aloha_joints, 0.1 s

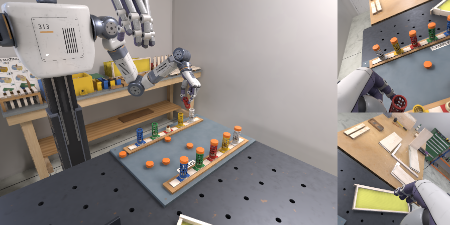R joints 112 10 -88 73 -104 85 -116, 633 30 1337, 0 0 -100, 100 0 0, 96, tips 15 -12 123, 21 106 124, 4 106 125, -13 107 122, -28 104 102. L joints 0 22 39 117 45 -100 -4, 409 438 1018, -4 -27 -96, -99 -14 8, 10, tips 15 -29 124, 16 -63 125, 7 -45 63, -10 -42 56, -22 -41 51. Torso joints 833. Base. Camera 1039 -214 1378, -69 59 -43, 65 76 1
[-0.008, 0.388, 0.689, 2.039, 0.778, -1.739, -0.063, 0.11, 0.015, -0.029, 0.124, 0.016, -0.063, 0.125, 0.007, -0.045, 0.063, -0.010, -0.042, 0.056, -0.022, -0.041, 0.051, 1.957, 0.167, -1.537, 1.272, -1.811, 1.487, -2.031, 1.00, 0.015, -0.012, 0.123, 0.021, 0.106, 0.124, 0.004, 0.106, 0.125, -0.013, 0.107, 0.122, -0.028, 0.104, 0.102, 0.833, 0.000, 0.000, 0.000]

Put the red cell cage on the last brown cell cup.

[-0.027, 0.446, 0.653, 1.919, 1.110, -1.728, -0.129, 0.00, 0.017, -0.046, 0.119, 0.019, -0.045, 0.119, 0.007, -0.045, 0.063, -0.010, -0.042, 0.056, -0.021, -0.040, 0.052, 1.958, 0.166, -1.537, 1.272, -1.811, 1.487, -2.031, 1.00, 0.015, -0.012, 0.123, 0.021, 0.106, 0.124, 0.004, 0.106, 0.125, -0.013, 0.107, 0.122, -0.028, 0.104, 0.102, 0.833, 0.000, 0.000, 0.000]
